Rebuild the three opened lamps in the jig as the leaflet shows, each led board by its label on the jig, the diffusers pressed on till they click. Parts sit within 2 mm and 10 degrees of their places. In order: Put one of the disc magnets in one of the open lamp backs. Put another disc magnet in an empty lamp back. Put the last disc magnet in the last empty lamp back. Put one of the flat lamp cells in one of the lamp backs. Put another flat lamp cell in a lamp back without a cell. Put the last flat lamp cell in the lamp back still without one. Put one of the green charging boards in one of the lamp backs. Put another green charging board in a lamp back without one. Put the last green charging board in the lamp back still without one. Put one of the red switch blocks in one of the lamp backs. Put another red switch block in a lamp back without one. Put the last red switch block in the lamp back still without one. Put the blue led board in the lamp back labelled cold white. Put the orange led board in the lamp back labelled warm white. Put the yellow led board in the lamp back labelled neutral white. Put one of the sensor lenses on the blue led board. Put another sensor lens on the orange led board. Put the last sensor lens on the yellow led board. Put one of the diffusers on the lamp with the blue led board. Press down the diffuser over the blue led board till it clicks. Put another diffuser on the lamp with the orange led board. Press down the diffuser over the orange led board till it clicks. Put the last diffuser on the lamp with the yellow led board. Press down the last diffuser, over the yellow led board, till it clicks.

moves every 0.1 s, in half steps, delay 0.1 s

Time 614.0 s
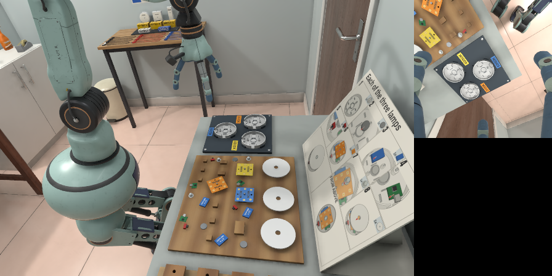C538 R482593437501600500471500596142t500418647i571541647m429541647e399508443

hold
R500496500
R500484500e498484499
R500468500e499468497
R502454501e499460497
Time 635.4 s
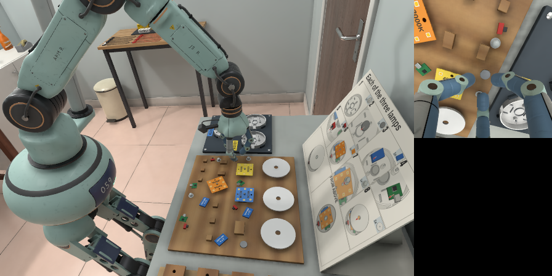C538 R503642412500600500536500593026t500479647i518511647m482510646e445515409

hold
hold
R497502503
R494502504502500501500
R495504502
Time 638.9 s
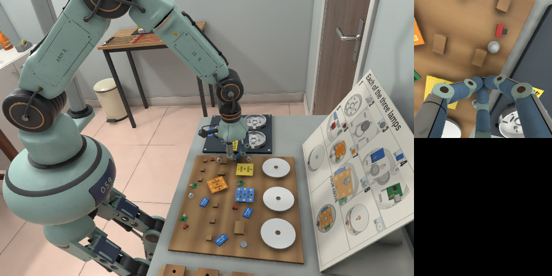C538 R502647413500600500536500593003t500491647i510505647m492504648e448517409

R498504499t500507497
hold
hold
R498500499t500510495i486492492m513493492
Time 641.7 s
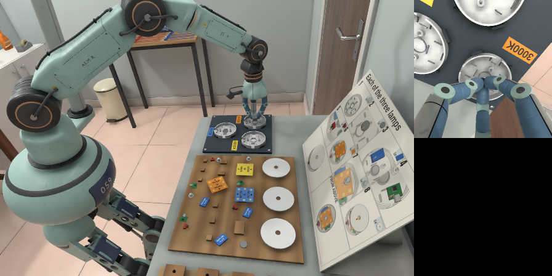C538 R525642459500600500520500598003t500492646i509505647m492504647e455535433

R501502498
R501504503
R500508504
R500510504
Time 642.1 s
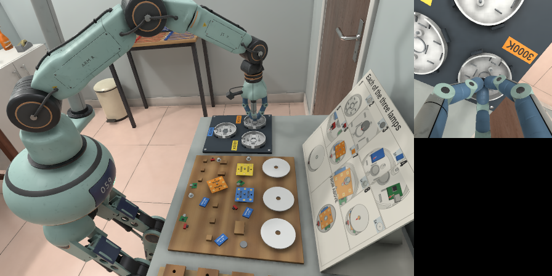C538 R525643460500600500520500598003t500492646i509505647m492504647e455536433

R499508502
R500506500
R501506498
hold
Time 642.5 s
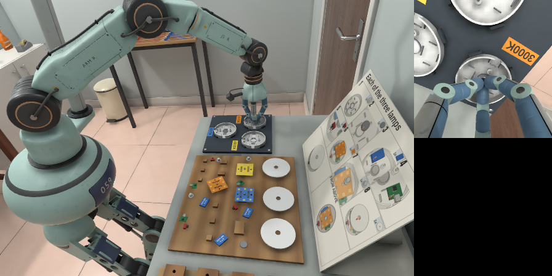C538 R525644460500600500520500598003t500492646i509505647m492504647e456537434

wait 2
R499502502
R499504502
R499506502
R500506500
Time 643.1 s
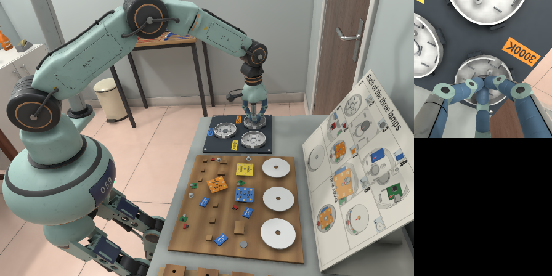C538 R525645460500600500520500598003t500492646i509505647m492504647e456537434

R500500500t500509495i487493492m512494492
Rt500510495m513493492
hold
hold
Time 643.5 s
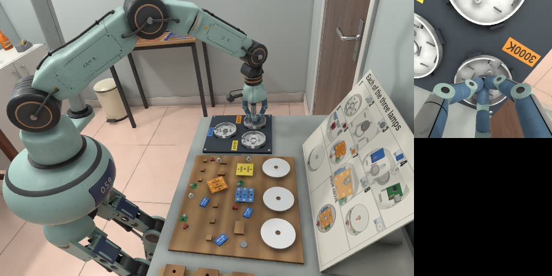C538 R525645460500600500520500598003t500492647i509505647m492504647e456538434

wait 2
Ri486492492
Rt500507496i489494493m510494493
Rt500502498i495497496m504498496
Rt500496500i501501499m498501499
Rt500495500i502502499m497502500
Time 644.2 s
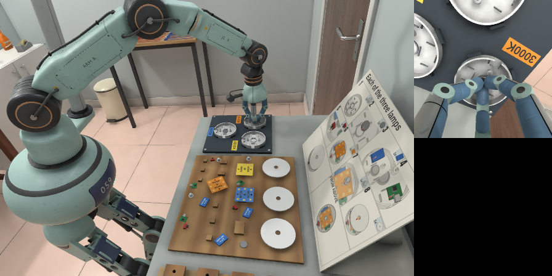C538 R525645460500600500520500598003t500491646i509505647m491504646e456538434

Rt500495501i503502500m496503501
Rt500497500m498502500
R500496500t500499500i501501500m499501500
R500492500t500498500i502501500m498501500
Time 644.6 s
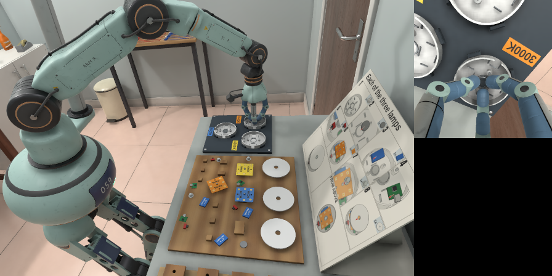C538 R525645460500600500520500598011t500486647i512507647m488507646e456538434

R500482500t500492500i507504500m493504500
R500472500m493504500
R500462500
R500456500501500503500
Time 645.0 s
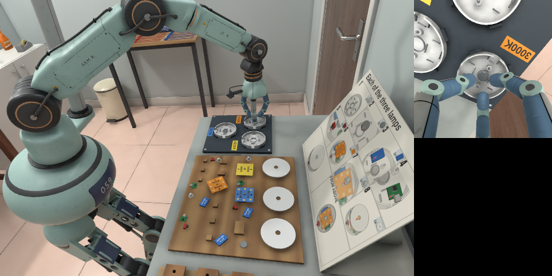C538 R525640460500600500520500598024t500479647i517510646m483510646e455535433

R500466500
R500486500
hold
hold
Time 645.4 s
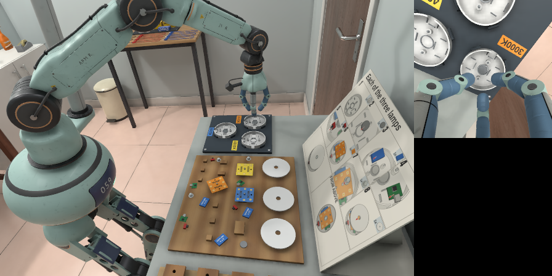C538 R525635460499600500520500598027t500478647i519511647m481511646e454532433

R498476489t500501500i499500500m501500500
R494456470500502500500
R487464433500520500500
R479484398500540500500
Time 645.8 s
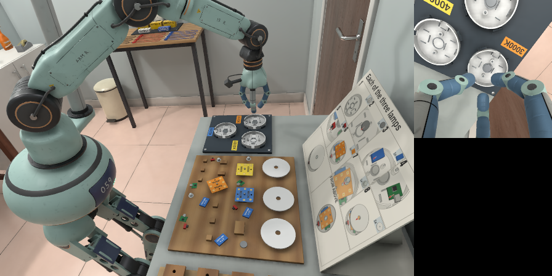C538 R524629455500600500523500597026t500479646i518511647m482511646e452528431

R475498379500548500500
R475504375498550499500
R474504377497550501500
R474504377499552502500
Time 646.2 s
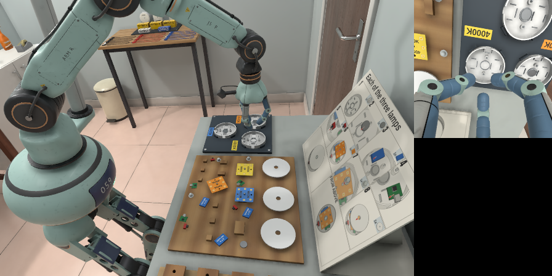C538 R519629429500600500556499583026t500479646i518511646m482511646e448519418

R473504374499552502500
R473504374497550501500
R474504377498550499500
R474506377500552500500
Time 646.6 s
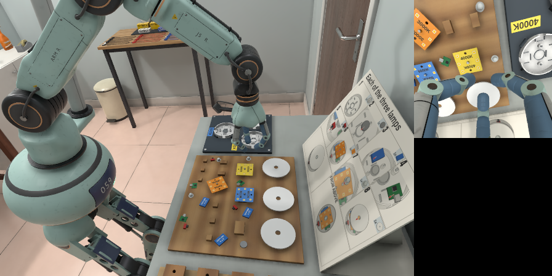C538 R513630401500600500584500555026t500479646i518511646m482511646e445514405

R475504375499550502500
R475504375497550501500
R474506377498552499500
R472506376498550499500
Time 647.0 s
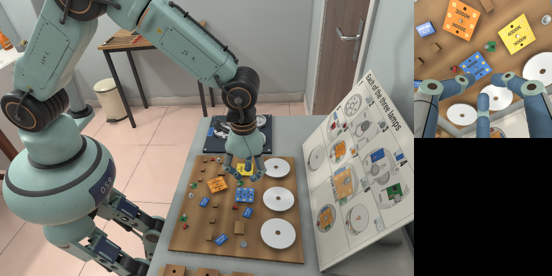C538 R507631374500600501598500519026t500479646i518511646m482511646e443514393

R472506376497550501500
R475510379499548502500
R478522395500528500500
R481536416498510499500
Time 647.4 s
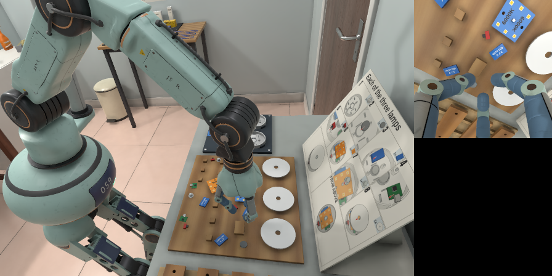C538 R502633347500600501599501483026t500479646i518511646m482511646e441517380

R490546453
R498546484
R500528500
hold
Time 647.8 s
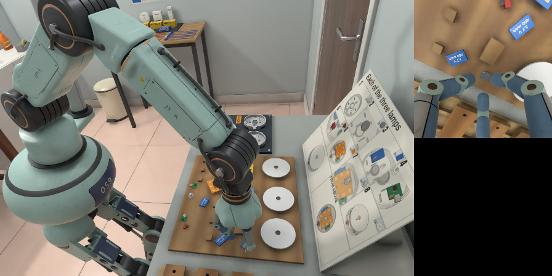C538 R500642338500600500598500481026t500479646i518511646m482511646e443523373

hold
R500500500
hold
R504502500
R509502499
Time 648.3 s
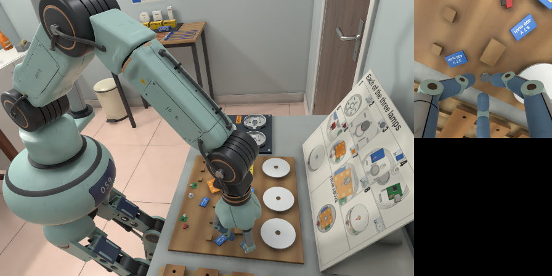C538 R500642338500600500598500481026t500479646i518511646m482511646e444523373

R508506501
R504510501
R500510500
R500510500
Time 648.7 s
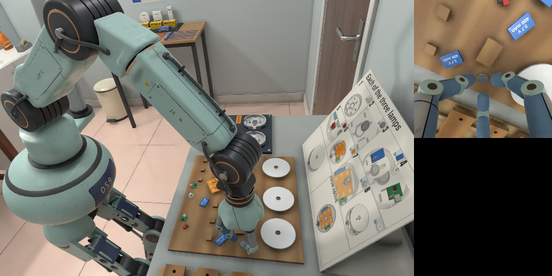C538 R501644339500600500598500481026t500479646i518511646m482511646e445525373

R500510500
R500510500
R500510500
R500508500
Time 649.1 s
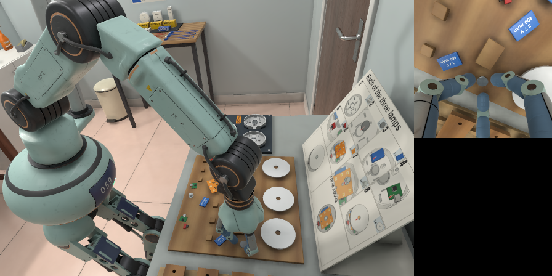C538 R501646338500600500598500481026t500479646i518511646m482511646e445526372

R500506500
R500506500
R500506500
R500506500
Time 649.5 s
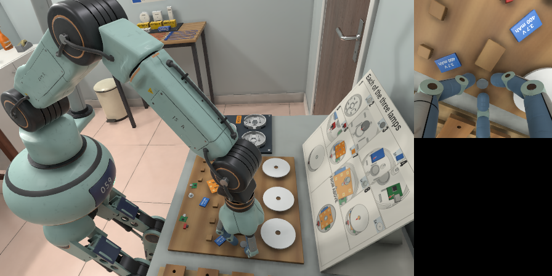C538 R501647338500600500598500481025t500479646i518511646m482511646e446527372

Ri501500500
R500500500
hold
hold
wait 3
